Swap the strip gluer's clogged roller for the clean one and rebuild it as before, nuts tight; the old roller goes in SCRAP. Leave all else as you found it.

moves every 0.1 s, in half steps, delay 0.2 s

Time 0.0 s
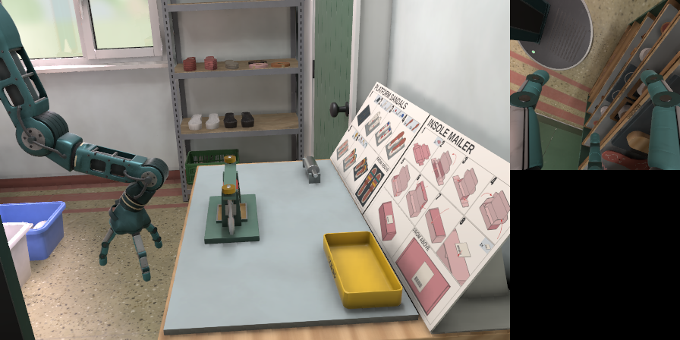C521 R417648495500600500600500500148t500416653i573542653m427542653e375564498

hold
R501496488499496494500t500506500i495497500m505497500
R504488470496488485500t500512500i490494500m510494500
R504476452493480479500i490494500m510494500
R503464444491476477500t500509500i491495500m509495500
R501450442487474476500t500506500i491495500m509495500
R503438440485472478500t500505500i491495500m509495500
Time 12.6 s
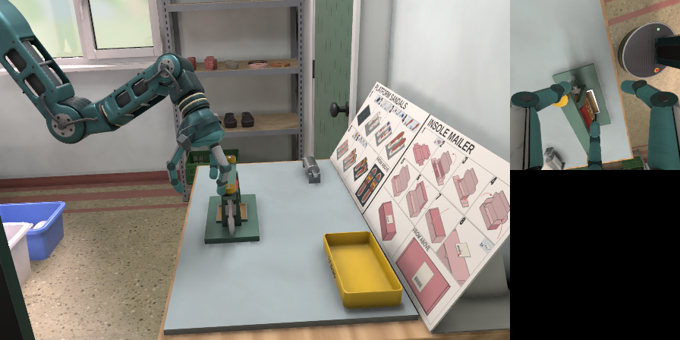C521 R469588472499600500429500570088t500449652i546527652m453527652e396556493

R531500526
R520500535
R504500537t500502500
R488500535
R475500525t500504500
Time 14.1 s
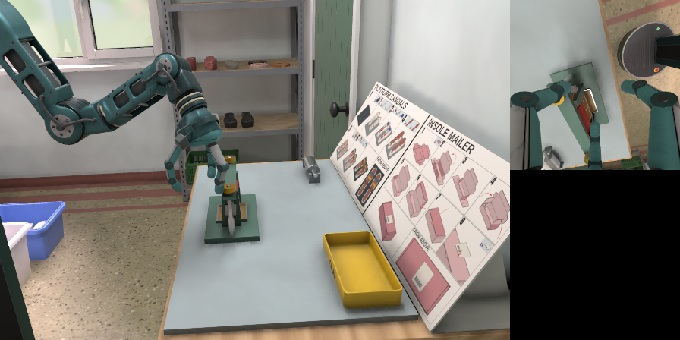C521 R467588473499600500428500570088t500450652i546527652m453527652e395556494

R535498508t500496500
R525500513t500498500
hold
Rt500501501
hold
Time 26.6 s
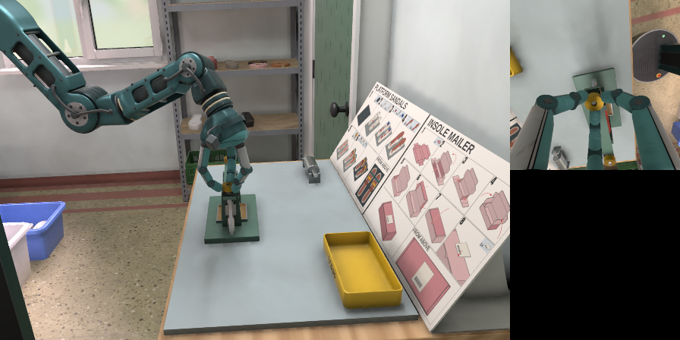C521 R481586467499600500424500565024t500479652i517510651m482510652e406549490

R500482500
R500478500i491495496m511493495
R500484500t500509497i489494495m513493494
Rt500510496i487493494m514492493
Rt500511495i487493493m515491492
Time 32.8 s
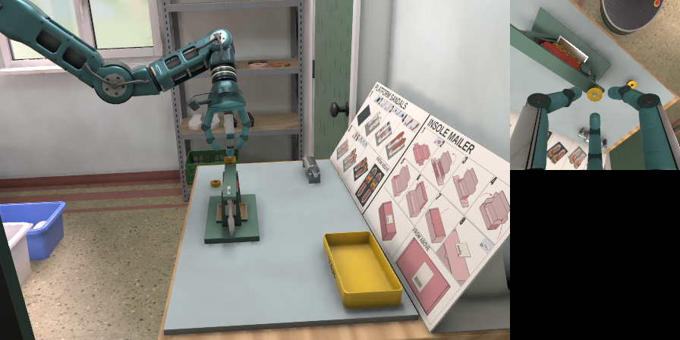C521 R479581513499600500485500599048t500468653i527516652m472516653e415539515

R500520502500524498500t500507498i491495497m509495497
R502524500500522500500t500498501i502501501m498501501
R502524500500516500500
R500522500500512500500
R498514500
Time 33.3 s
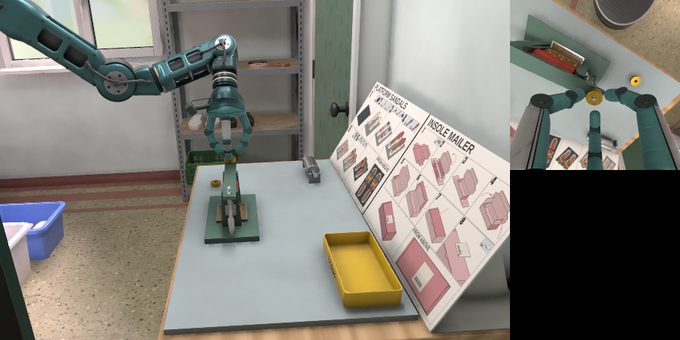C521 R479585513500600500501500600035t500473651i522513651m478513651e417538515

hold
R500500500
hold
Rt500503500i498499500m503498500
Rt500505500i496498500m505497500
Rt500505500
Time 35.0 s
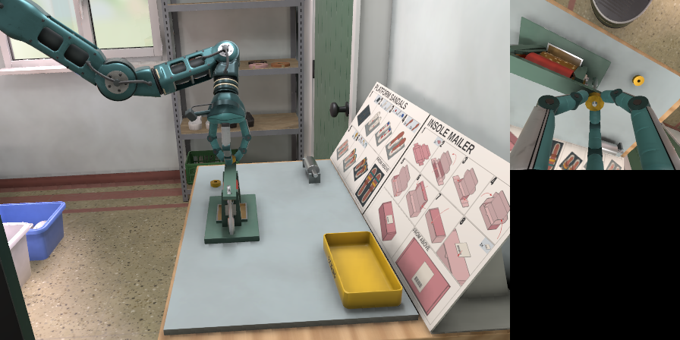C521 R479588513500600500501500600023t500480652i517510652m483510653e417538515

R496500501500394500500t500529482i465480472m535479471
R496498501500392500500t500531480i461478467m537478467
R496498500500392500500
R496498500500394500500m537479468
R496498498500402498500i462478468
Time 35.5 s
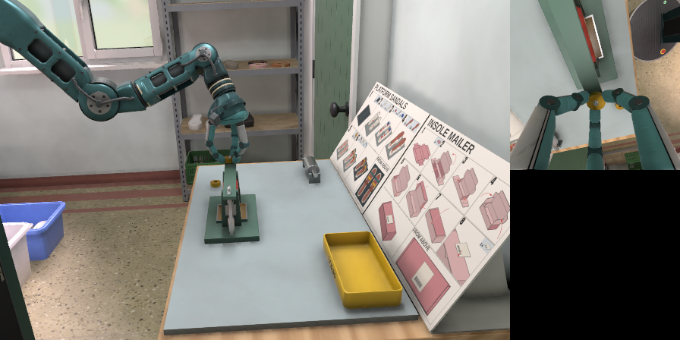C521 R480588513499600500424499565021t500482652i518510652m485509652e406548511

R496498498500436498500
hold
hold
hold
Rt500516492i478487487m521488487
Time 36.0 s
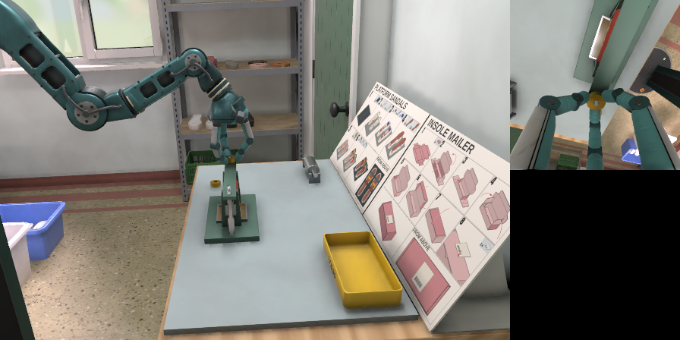C521 R480588514500600500401500514021t500482652i518510652m485509652e401553506

Rt500499500i499500500m501500500
Ri501500500m499500500
Rt500499500i501501500m499501500
R496500498500506500500t500499499i501501499m499501499
R496500498500512500500t500499499i502501499m499501499
R494500499500516500500t500492500i507504500m492505499
R492500501500516500500t500484500i511507501m485509500
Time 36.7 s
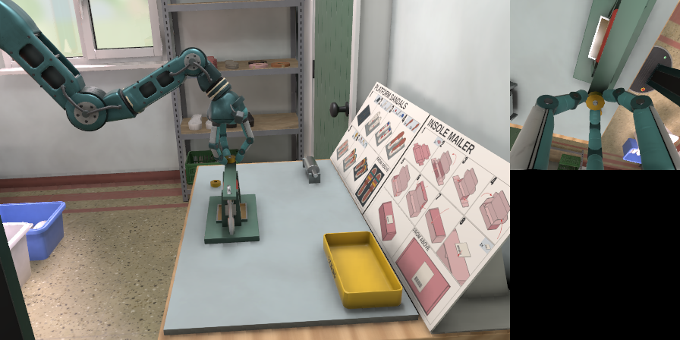C521 R479588513500600500401500516027t500478652i520511652m482510653e401553506

R488500502500516500500t500477500i515508501m483510500
R487500504500514500500t500480500i516509500m483510500
R487500506500514500500t500484500i517510500m485509500
R485500508500516500500t500490500m488507500
R483500510500516500500
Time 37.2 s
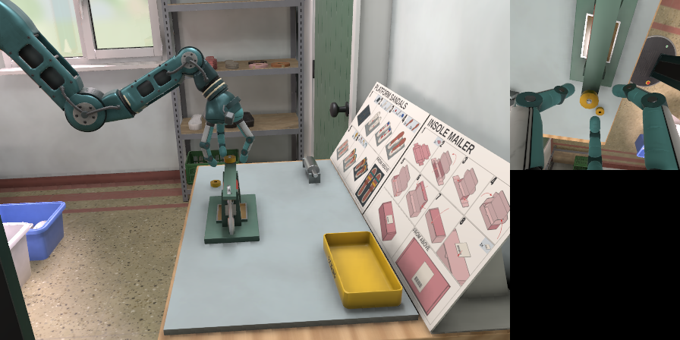C521 R477588514500600500405500530070t500454652i536521653m463521652e399553507

R483500510500514500500
R481500510
R483500508
R489500505
hold
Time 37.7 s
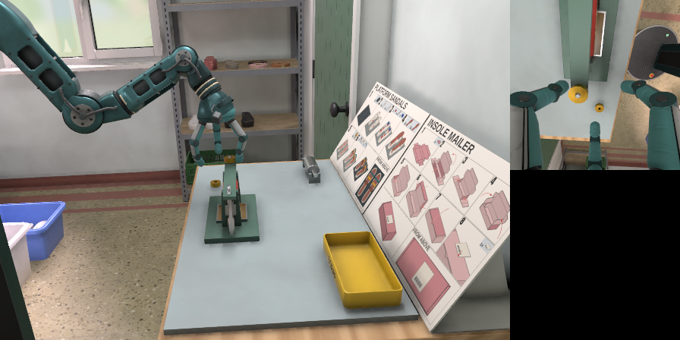C521 R472588516500600500408501540090t500446652i546527653m454527652e397555509

hold
R498500514t500502500
R499500528t500503500
R490500533
R480500530
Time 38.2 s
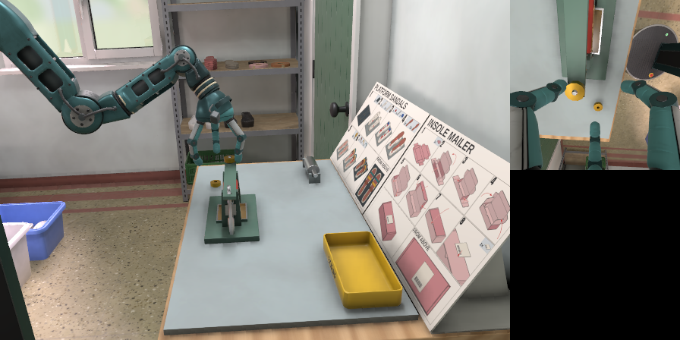C521 R472588518500600500408500540092t500443652i546527653m454527652e396555509

R469500520t500506500
R463500507
R461500491500502502500t500507500
R465498475t500505500
R480500463
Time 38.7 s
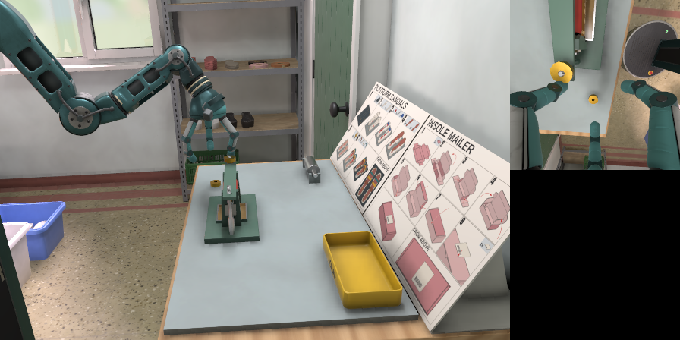C521 R466588524501600500408501539090t500446652i546527653m454527652e392556511

R497500461t500499500
R514500467t500497500
R525500475t500496500
R532500486t500495500
R536498498t500493501
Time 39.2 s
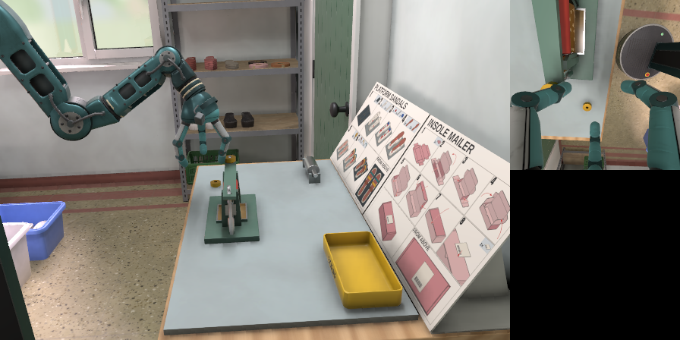C521 R464588515500600500409500541087t500452652i546527653m454527652e389558508

R537498511t500492501
R533500524t500492500
R520502535t500496500
R506500537t500499500
R490498533t500503500
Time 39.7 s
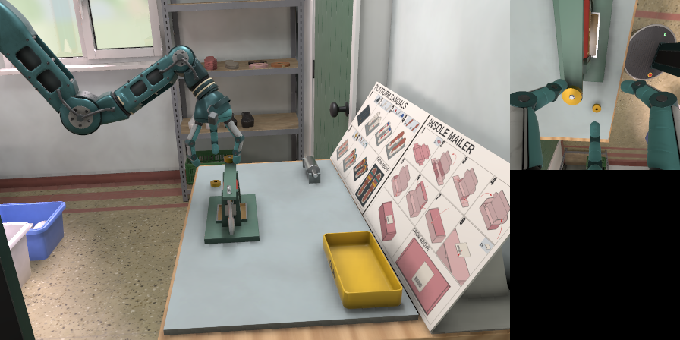C521 R471588516500600500409500541092t500443653i546527653m454527652e395555509

R479498526
R470498514t500504500
R465500504t500506500
R461502491t500507500
R463500475t500507500
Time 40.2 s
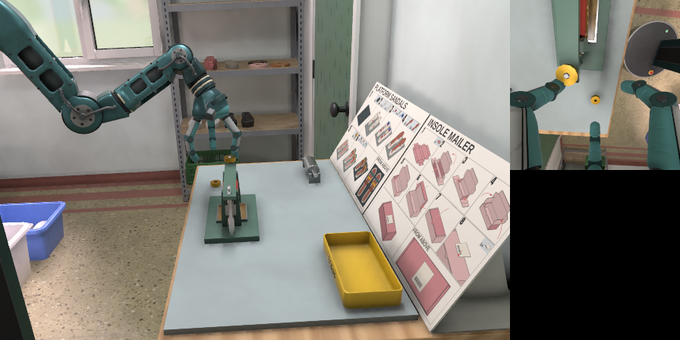C521 R468588523500600500408500540094t500441653i546527653m454527652e394556512

R473500458t500506500
R492502453
R513500463t500499500
R525500475t500496500
R533500490
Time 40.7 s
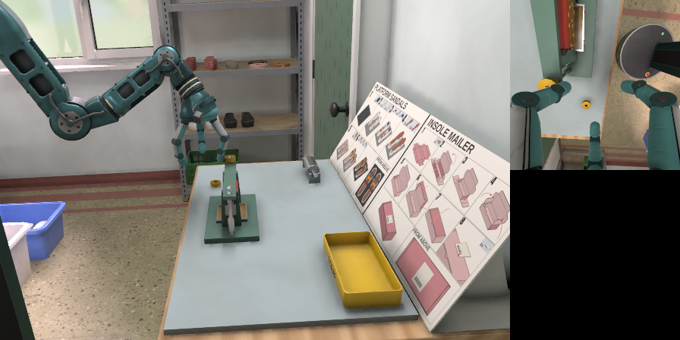C521 R462588516500600500408500540088t500450653i546527653m454527652e389559509

R534500500t500494500
R533500512t500494500
R531500524t500495500
R520500535
R506500537
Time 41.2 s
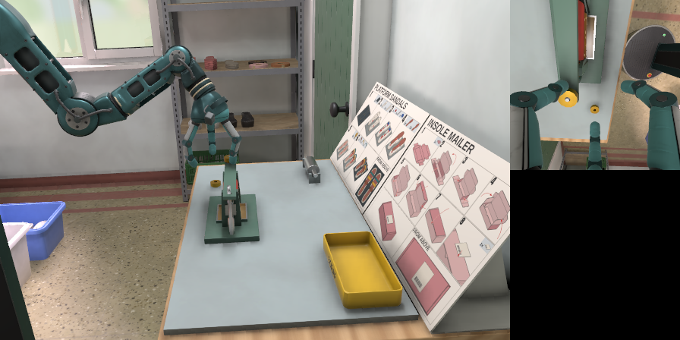C521 R470588514500600500409500541091t500445652i546527653m454527652e394556508

R490500533t500501500
R479498526t500503500
R470498516t500504500
R463500505t500506500
R461502491t500507500
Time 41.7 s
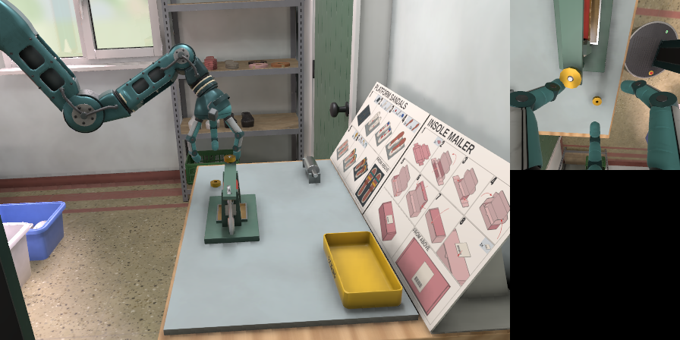C521 R469588523500600500408500540094t500441652i546527653m454527652e395555512

R465500475t500507500
R475502459
R494502455
R513500463t500498500
R525500475t500496500
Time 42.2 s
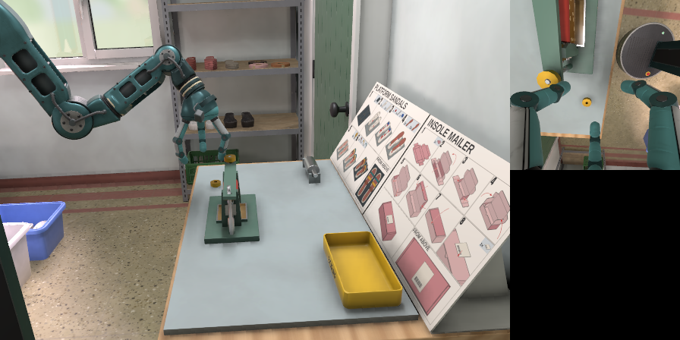C521 R462588519500600500408500540088t500449652i546527653m454527652e389558510

R532500488
R536500498t500494500
R535500512t500493500
R532500522
R520500521t500497500
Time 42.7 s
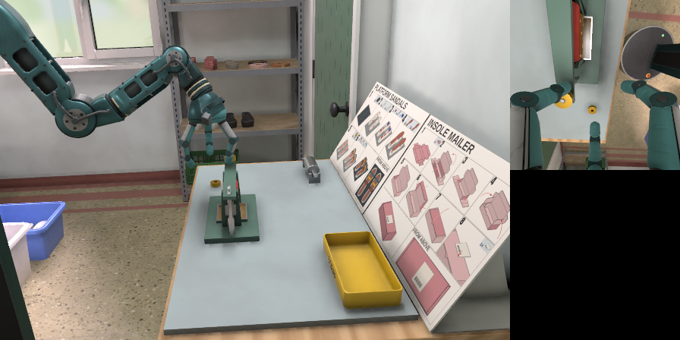C521 R468588513500600500409500541089t500448652i546527653m454527652e393557508

hold
Rt500502500
hold
Rt500503500
hold
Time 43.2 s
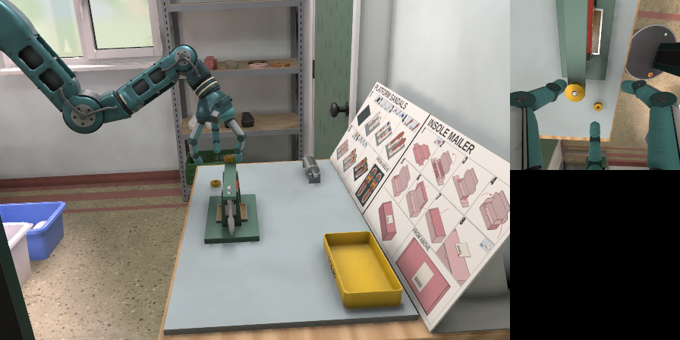C521 R472588517500600500409500541092t500444652i546527653m454527652e396555509

Rt500503500
R498500500
R498500500t500503500
hold
hold
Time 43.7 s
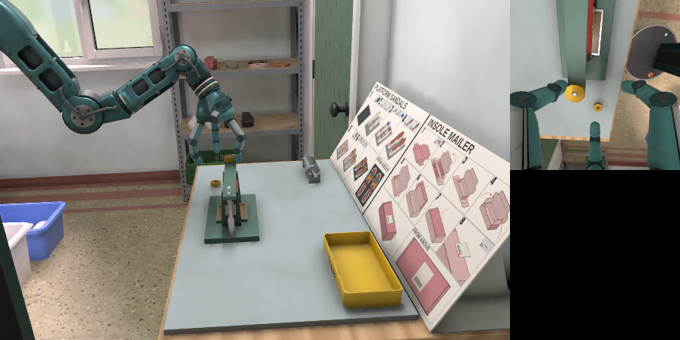C521 R472588517500600500409500540091t500445652i546527653m454527652e396555509

R498500514
R497500526t500504501
R490500533
R480500530
R467500520t500507500
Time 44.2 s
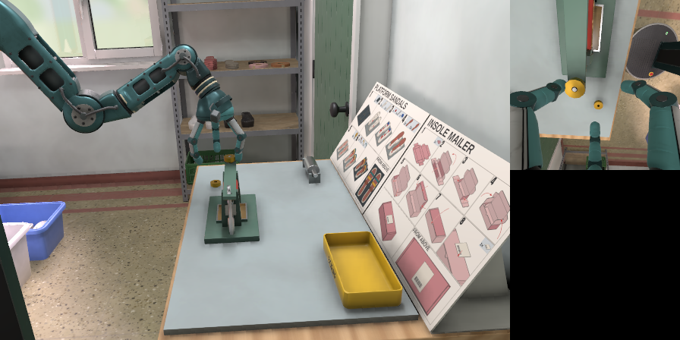C521 R472588519500600500409500541092t500443653i546527653m454527652e396555510

R461500507
R459500491t500508499
R465500473
R480500463
R497500463t500497500
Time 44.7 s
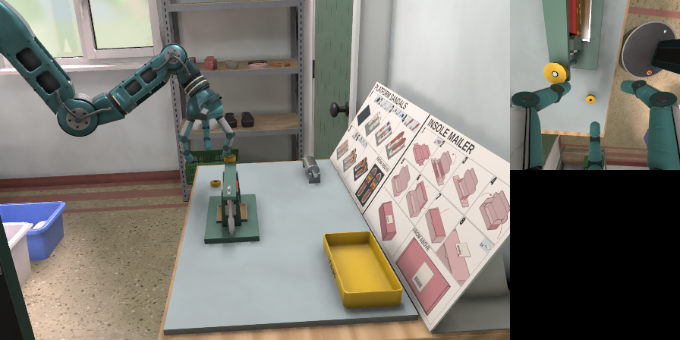C521 R464588523500600500408500540088t500450653i546527653m454527652e391557511

R514500467t500495500
R525500477
R532498488
R536498498t500493500
R537500511t500493500
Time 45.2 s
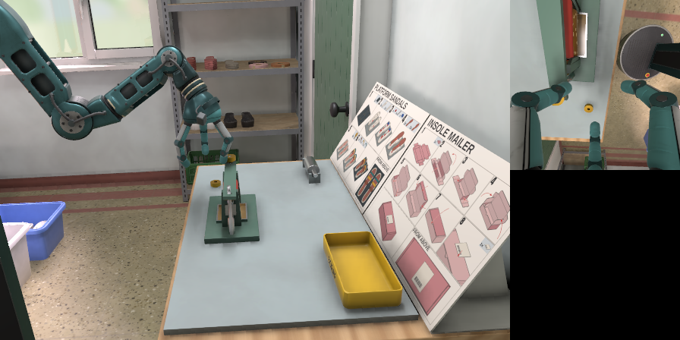C521 R465588514499600500409500541087t500451652i546527653m454527652e390558508

R533500524t500493500
R520500535
R506498537t500499501
R490498533t500502500
R479498524t500504500
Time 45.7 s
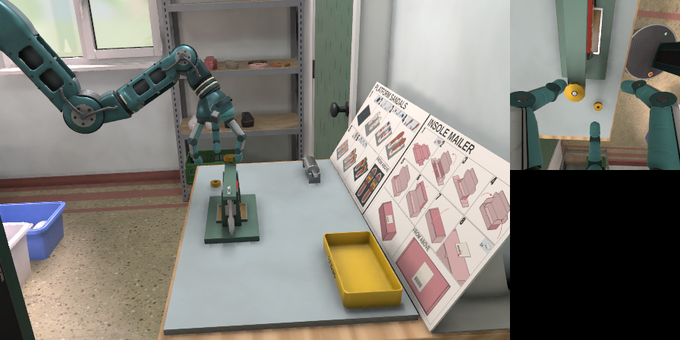C521 R472588518499600500409500541093t500442652i546527653m454527652e396555510

R470500514
R465500506t500506500
R461502491t500507500
R463500475t500507500
R473500458t500506500
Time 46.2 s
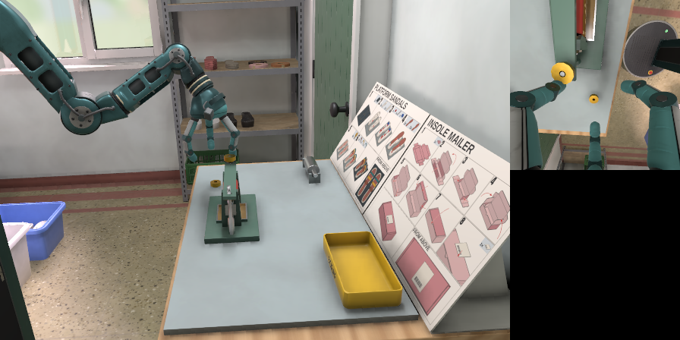C521 R467587524500600500408500539093t500443652i546527653m454527652e393556512

R492502453
R513502459t500499500
R526502473t500496500
R531500490
R534500500t500494500
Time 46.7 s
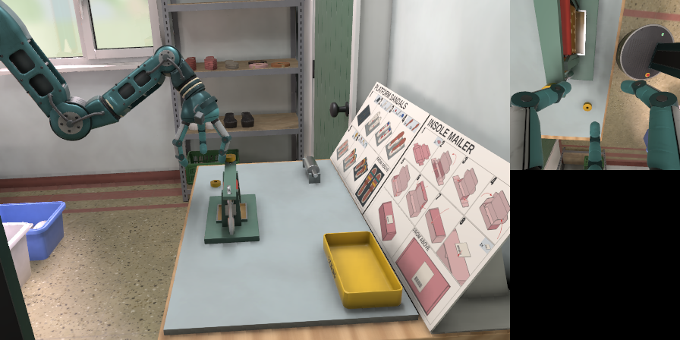C521 R464588514500600500409500540087t500450652i546527653m454527652e389558508

R533498512
R529498524t500496500
R518500532
R506500537
R490500535t500501501
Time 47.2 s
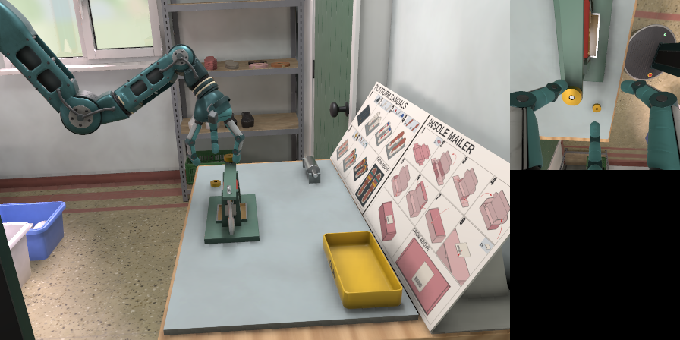C521 R471587516500600500409500541092t500444652i546527653m454527652e396555509

R478498528
R470500516t500503501
R465500504t500506500
R461500489t500508500
R463500475t500508500
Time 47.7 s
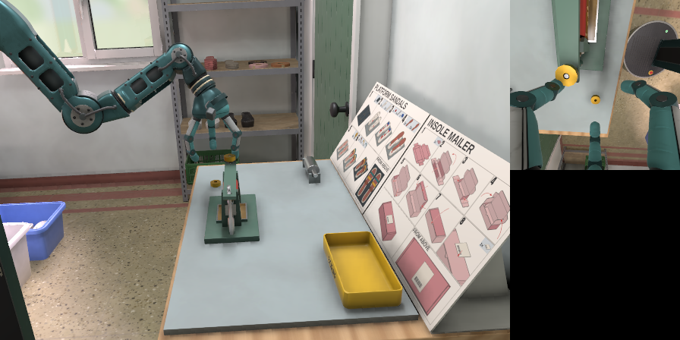C521 R468587523500600500408500540094t500440653i546527653m454527652e394556512

R475502459
R492502455t500501500
R502500470t500499499
Rt500497499
Rt500497500
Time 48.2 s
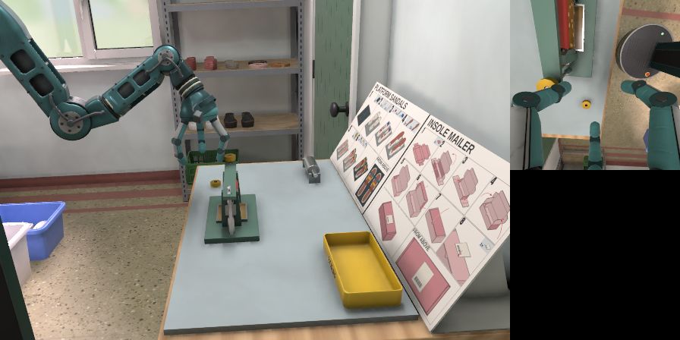C521 R462587517500600500408500540088t500450653i546527653m454527652e389558509

hold
R502500502t500497500
R511500493t500497500
R524500485
R534500486
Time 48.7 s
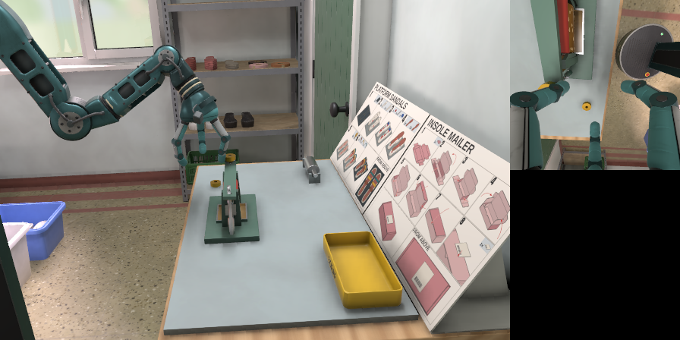C521 R462587516500600500409500541089t500448652i546527653m454527652e389559508

R539500497t500495500
R535500510t500494500
R529498524
R516500532
R504500535t500501500
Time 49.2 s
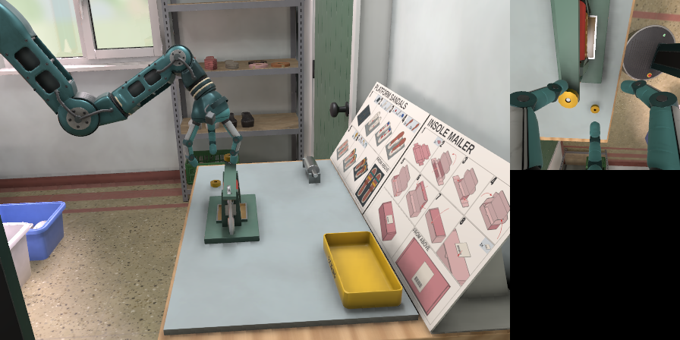C521 R470587515500600500409500541092t500444652i546527653m454527652e394556508

R490500531t500503500
R481498524t500504500
R470500514t500505500
R463500505t500506500
R461500491t500506500
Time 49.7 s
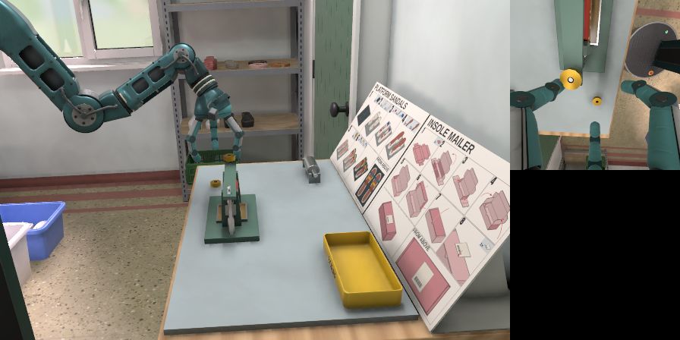C521 R470587523500600500408500540093t500442652i546527653m454527652e395555511

R465500475
R480500463t500501501
R497500461t500499500
R514502467t500497500
R525500477
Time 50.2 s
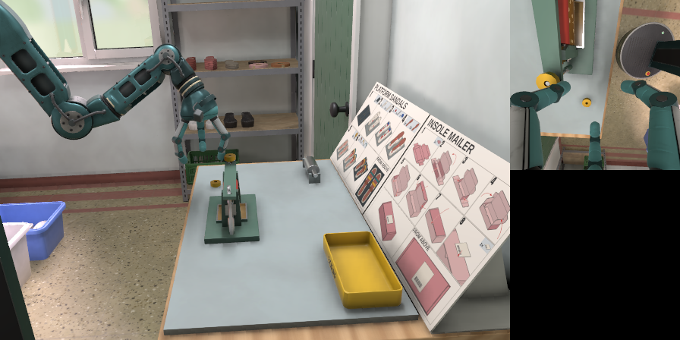C521 R462587518500600500408500540088t500449653i546527653m454527652e389558510

R532500488t500496500
R534500498t500496500
R533500512t500497500
R528500522
R514500530
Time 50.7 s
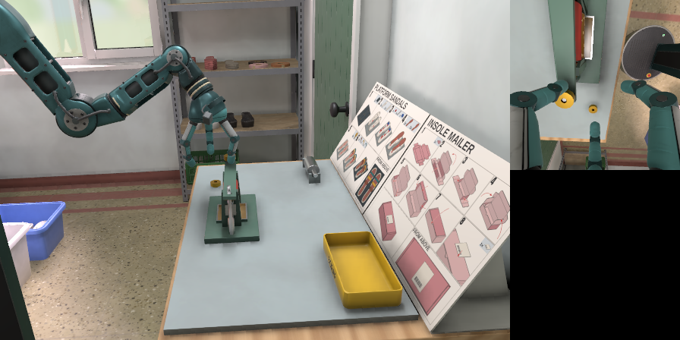C521 R469587514500600500409500541091t500445652i546527653m454527652e393557508

R502500532t500501500
R490498531t500502500
R479498524
R470500516t500505500
R463500504t500505500
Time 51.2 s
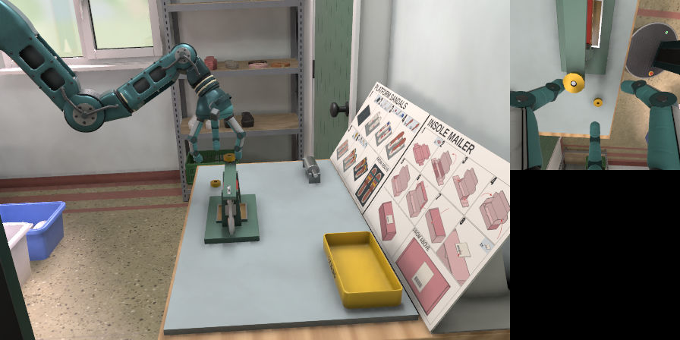C521 R471587522500600500408500540093t500442652i546527653m454527652e396555511

R463500489t500504500
R467500474
R482500464
R498500464t500498500
R514500467
